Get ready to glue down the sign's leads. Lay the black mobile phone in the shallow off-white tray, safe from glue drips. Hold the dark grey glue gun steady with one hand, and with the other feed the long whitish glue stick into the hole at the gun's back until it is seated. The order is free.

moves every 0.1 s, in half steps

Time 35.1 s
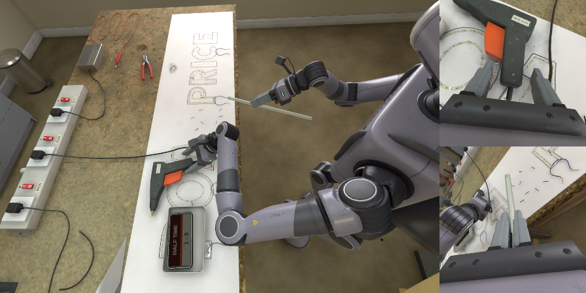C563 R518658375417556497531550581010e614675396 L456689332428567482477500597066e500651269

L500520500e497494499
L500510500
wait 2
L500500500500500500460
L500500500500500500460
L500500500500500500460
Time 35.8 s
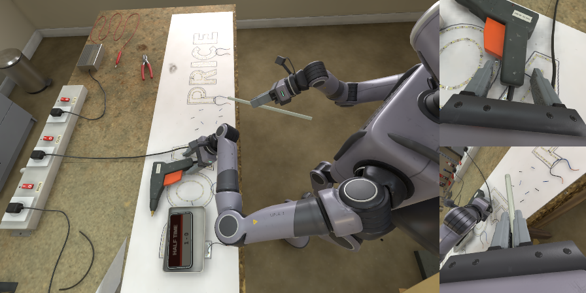C563 R518658375417556497531550581010e614675396 L456690332428567483477500597066e499651269

hold
hold
L500500500500500500462
hold
hold
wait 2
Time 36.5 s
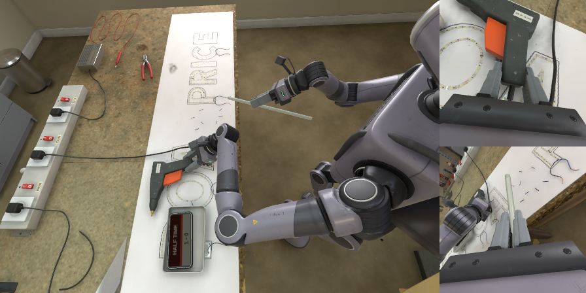C563 R518658375417556497531550581010e614675396 L456690332428567482476500597038e499651269

L498486501499500505500e495488503
L497468502497500511500e490474506
L492436502494500522500e484460509
L491412501492502530500e483450510
L489398504492504535500e482440508
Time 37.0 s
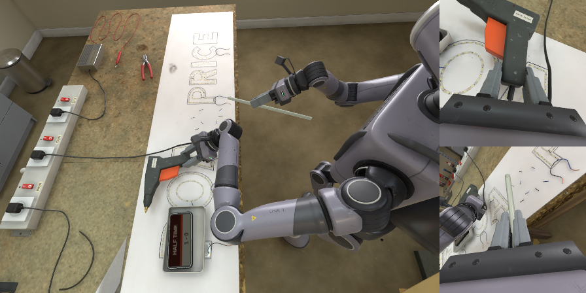C563 R518658375417556497531550581010e614675396 L455680332420557481477500597038e496643270

L487394505493506532500e483432507
L484392509495510526500e487426501
L481392511495514524500e492438491
L481396516496518521500
L481406518497520518500
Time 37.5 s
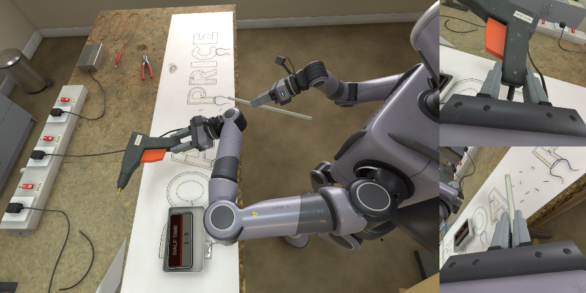C563 R518658375417556497531550581010e614675396 L451652335408536488488500599038e494627269

L480424521499526514500
L481438527499532510500
L485458530499536505500
L488472530500538504500
L492486530501540502500
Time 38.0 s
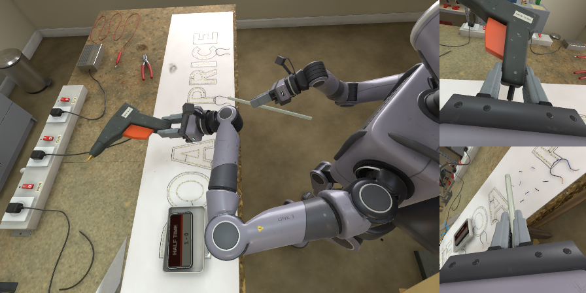C563 R518658375417556497531550581010e614675396 L446639342406531516517501598038e495623260

L497492530501538502500
L501496530499538503500
L504502530499538503500
L507504528502540503500
L512506528501538502500
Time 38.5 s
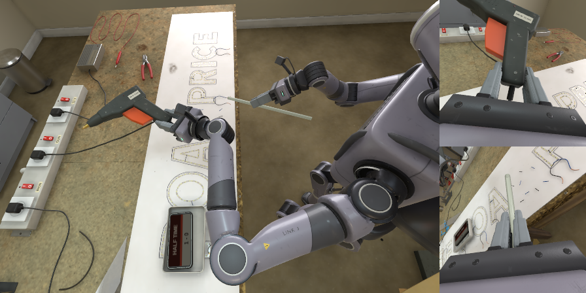C563 R518658375417556497531550581010e614675396 L446639350418531549551501586038e498623251

L515506526501538502500
L515506526501538502500
L520512526498540501500
L521518525496538498500
Re500502500 L524522525494538497500e501488495
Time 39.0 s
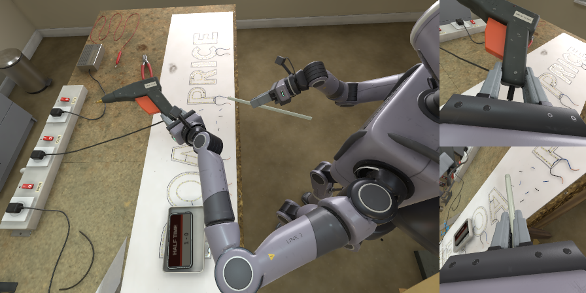C563 R518658375417556497531550581010e614675396 L451643357441534574578501562038e500623246

L525524523494538497500
L526522520494536497500
L522522517494532497500
L515516514496524498500
L511510510498516501500
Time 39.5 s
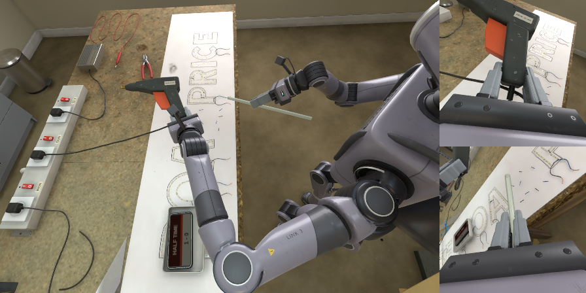C563 R518658375417556497531550581010e614675396 L457649362468541585594500535038e499619247

hold
hold
L502498499502500499500
hold
L500496500503500501500
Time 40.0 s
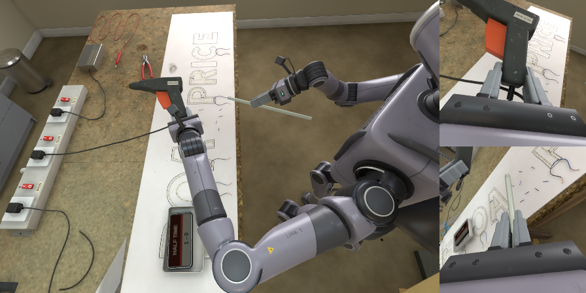C563 R518658375417556497531550581010e614675396 L457650362471543586595500532038e499619248

L500496500
hold
Re503494512 L504502500498504501500
R498500501 L507506500496510500500
R490500503e498486520 L512514505492516498500
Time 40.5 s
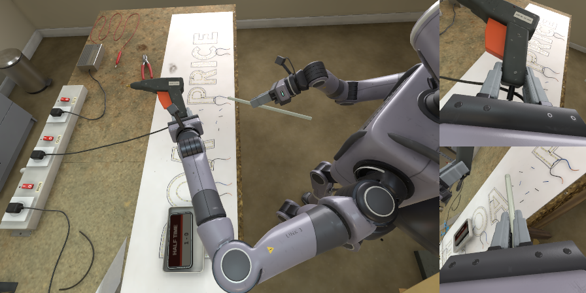C563 R517658376417556497531550581010e614674397 L458651362474544586596501529038e499619248

R482500506e495484519 L518522508486522496500
R476498510e491484512 L524524509483526498500
R472498512 L527520510483530498500
R469498511 L527516510486532499500
R469500511 L527512510488530500500
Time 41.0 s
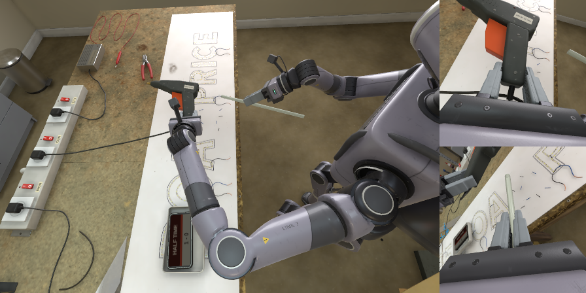C563 R511658378417556497531549581010e611670399 L464657365497558581600500504038e497620255

R472500512e487482510 L521508508491522501500
R474498511e489474520 L515502505496514500500e496494516
R478498510e492478518 L508498502500508500500
R487500505
R495500503
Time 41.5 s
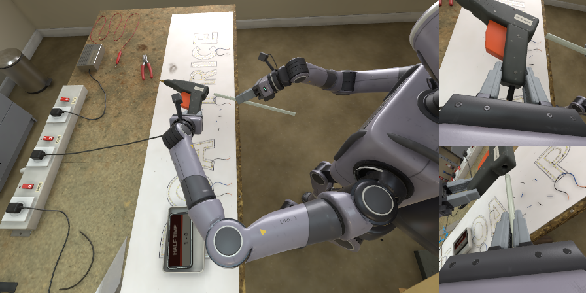C563 R505658381417556497531550581010e608665402 L467658366507562578600500491038e496620258

hold
hold
hold
R499500498
R496500500
R491500501
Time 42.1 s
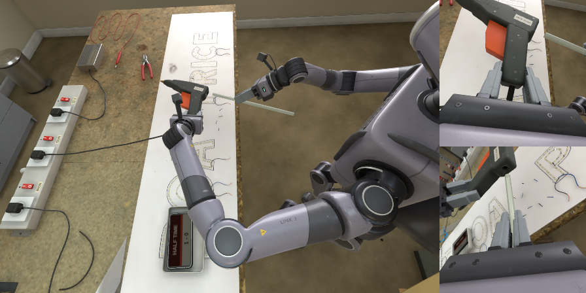C563 R504658381417556497531549581010e608665402 L467658366507562578600500491038e496620258

R489500502
R487500501
R487500501
R491498501
R494498501
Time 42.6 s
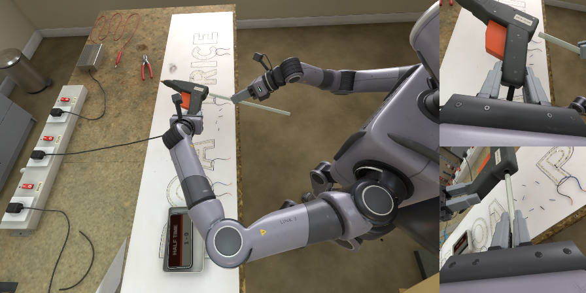C563 R500658381417556497531549581010e606663401 L467658366507562578600500491038e496620258

hold
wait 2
R498502501
R495502503e500492507
R490502503e497486511
R490500503e496486509
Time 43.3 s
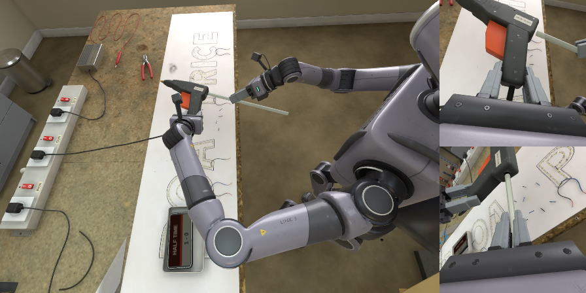C563 R499658382417556497531549581010e606661402 L467658366507562578600500491038e496620258

R490498503e496490505
R490498503e496490505
R490500503e495490503
R489500504
R490498503
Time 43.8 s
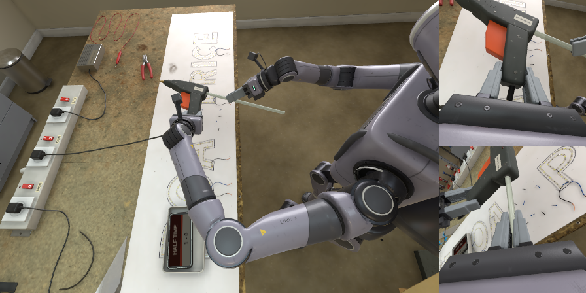C563 R496658383417556497531550581010e604659403 L467658366506562578600500492038e496620258

R489498504
R487500505
R488500507
R488498507
R488498507
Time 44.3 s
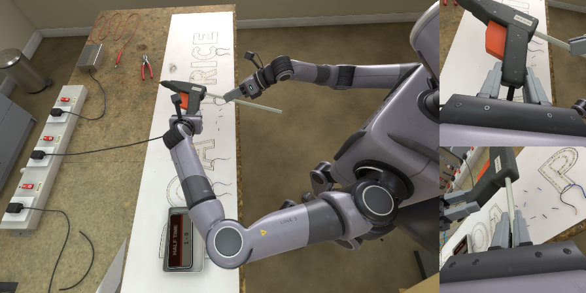C563 R494658383417556497531550581010e603657402 L466658366504562578600501494038e496620258

R485498506
R485500506
R485500506e494488501
R488500507e496486505
R488498507e495486503
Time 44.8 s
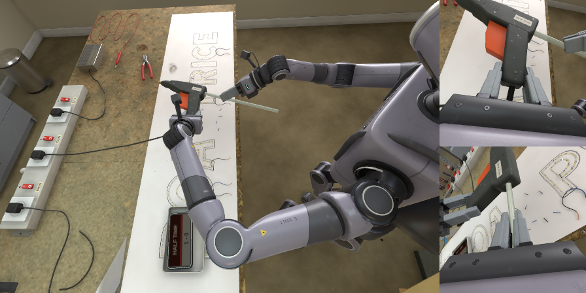C563 R491658384417556497531550581010e601655402 L466658366504562578600501494038e496620258

R488500507e494488501
R485500506e493488500
R486500508e493488500
R486498508e495488499
R488500507e495490499
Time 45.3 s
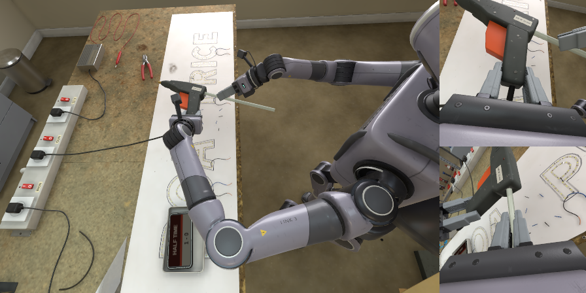C563 R488658386417556497530550581010e600652403 L466658366504562578600501494038e496620258

R488500507e495490499
R486500508e492488498
R486498508e492486498
R486500508e494488497
R486500508e494488497
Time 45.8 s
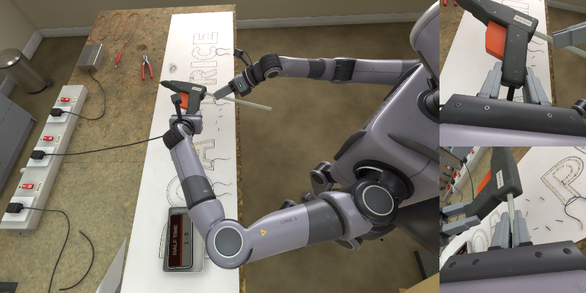C563 R485658387417556496530550581010e598649402 L466658366504562578600501494038e496620258

R486500508e494488497
R486498508e492488495
R486498508e492488495
R486498508e491488493
R486500508
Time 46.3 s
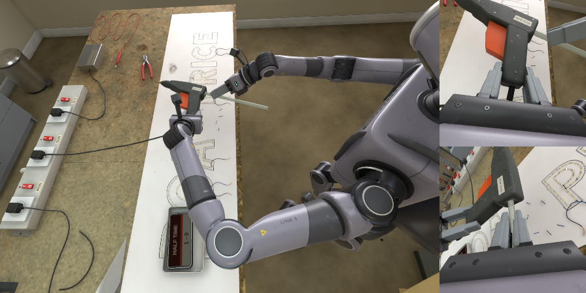C563 R482658388417556496530550581010e596646401 L466658366504562579600501494038e496620258

R486500508
R486500508
R486498508
R486498508
R486498508
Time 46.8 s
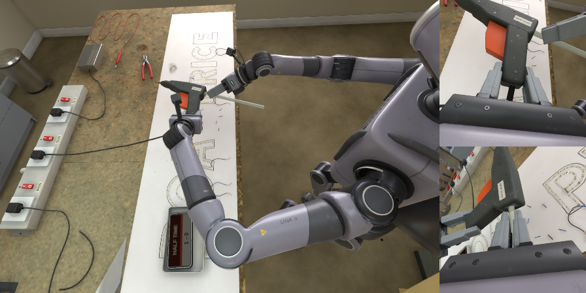C563 R479658388417556496530550581010e594643399 L466658366504562579600501495038e496620258

R487500510
R500500500500500500500 L502498499503500501500
R505500501500504500500
hold
hold
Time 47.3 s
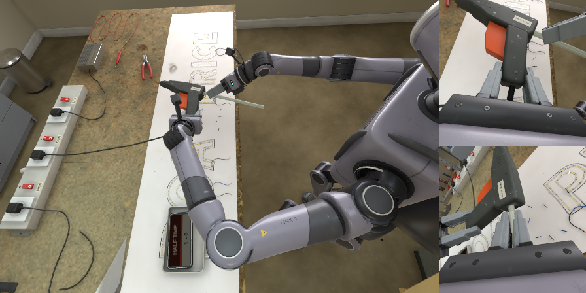C563 R479658388418556496530550581010e594643399 L466658366503561579600501495038e496620258

hold
R500500504
R500500504501502502533
R500500507
hold
R500500504500504500500
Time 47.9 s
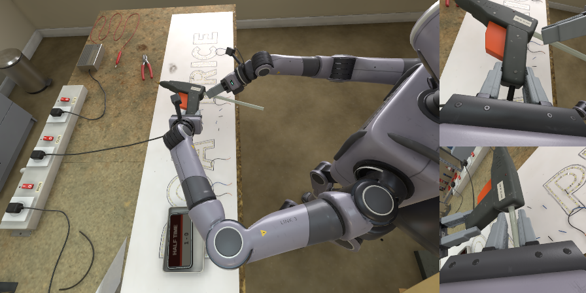C563 R479658389417556496530550581036e594643399 L466658366503562579600501495038e496620258

L500496500
hold
hold
hold
hold
R504494502
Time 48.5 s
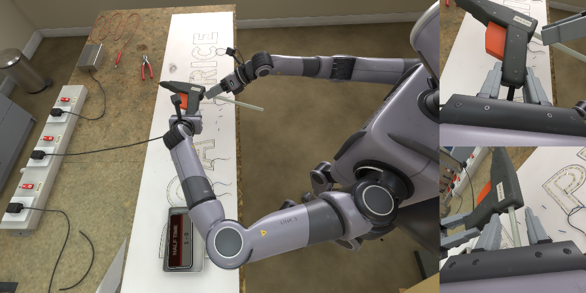C563 R479658389417556497531550581043e594644399 L466658366503562579600501495038e496620258

R509486507
R524472516
R542460524
R566460533
R585468538
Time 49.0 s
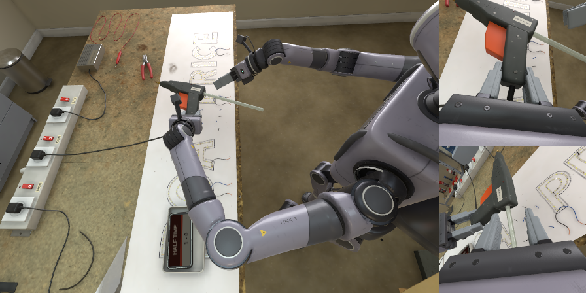C563 R489650395417556498531550581043e600645407 L466658366503561579600501495038e496620258

R599476542 L499496498504496500500
R604480543 L496496498506492499500
R606484542 L490496494509484499500
R605484540 L485494490512476500500
R606484542 L480492486515470498500
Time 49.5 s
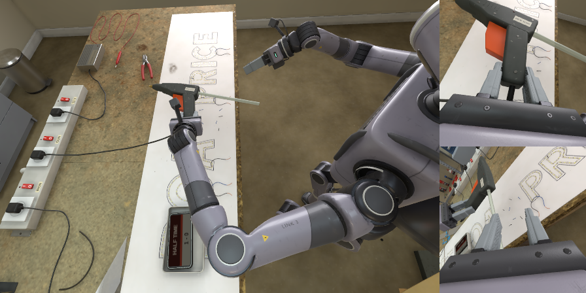C563 R516645406417555498531550581043e620651423 L463658364492557582600500510038e497620254

R606484542 L479492484517466497500
R603484541 L478496483513464499500
R597484538 L481498483509464499500
R578488531 L483500482506464499500
R554492521 L483502480504462500500
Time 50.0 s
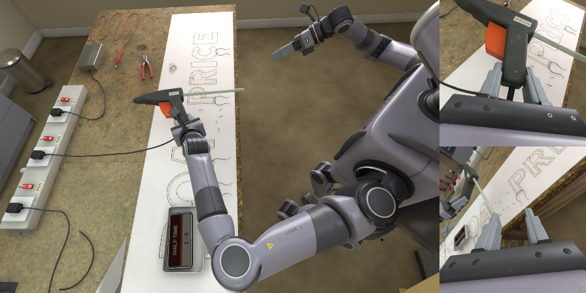C563 R540641416417555498531550581043e642652432 L457658360465551578591497542038e499618249

R529496511 L482508478502462499500
L482510478503462501500
L486514476503462501500
R500500500 L489516474503462501500
L492520475503462501500
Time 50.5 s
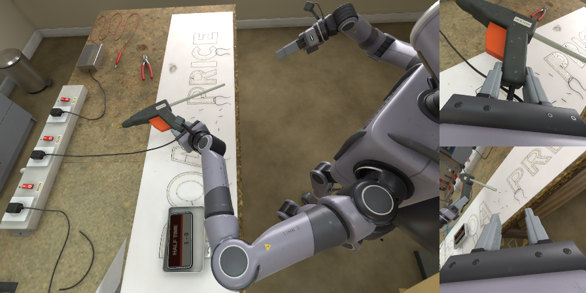C563 R542641417417556497531550581043e646652433 L453662353440551561570497572038e499621249

L494522474503462501500e492506518
L497522472501462502500
L503522470501462502500
L508524470501462502500
L510524469501462502500
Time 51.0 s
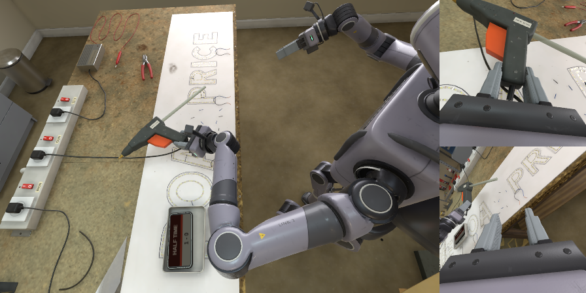C563 R542641417417556497531550581043e646652433 L454668345422551536540496592038e497624255

L510524469500462500500
L514524469500462500500
L517528469501462497500e492508537
L520530467500462496500
L521532469500464496500
